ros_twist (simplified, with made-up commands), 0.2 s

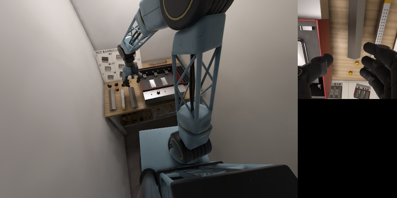R 588 255 176, 0 0 -100, -10 99 0, 58, tips 0 -41 176, 30 40 178, 0 40 178, -30 40 178. Base. Camera 9 195 795, 53 -7 -84, -13 -99 0

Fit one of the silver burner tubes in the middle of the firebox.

twist: {linear: {x: -0.118, y: 0.216, z: -0.073}, angular: {x: 0.02, y: 0.01, z: -0.03}}
gripper: {position: 0.058}
thumb: {thumb_x: 0.000, thumb_y: 0.000, thumb_z: 0.000}
index: {index_x: 0.000, index_y: 0.000, index_z: 0.000}
middle: {middle_x: 0.000, middle_y: 0.000, middle_z: 0.000}
ring: {ring_x: 0.000, ring_y: 0.000, ring_z: 0.000}
cmd_vel: {linear: {x: 0.000, y: 0.000}, angular: {z: 0.00}}
